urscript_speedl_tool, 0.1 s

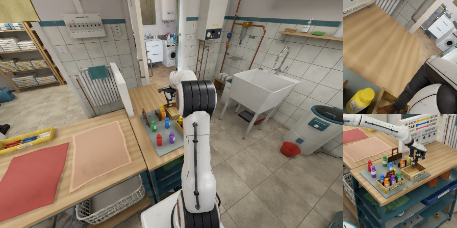R -15 573 800, 8 100 1, -37 2 93, 0, tips 21 51 177, 24 72 178, 9 64 89, -14 60 79, -31 60 72. Base. Camera 670, 0 65 76, 100 0 0

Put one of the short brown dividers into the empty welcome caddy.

speedl(in_tool([0.002, -0.002, -0.007, -0.04, -0.21, 0.01]), a=5)
rq_move(254)
set_thumb([0.000, 0.000, 0.000])
set_index([0.000, 0.000, 0.000])
set_middle([0.000, 0.000, 0.000])
set_ring([0.000, 0.000, 0.000])
set_little([0.000, 0.000, 0.000])
set_base([0.000, 0.000, 0.00])
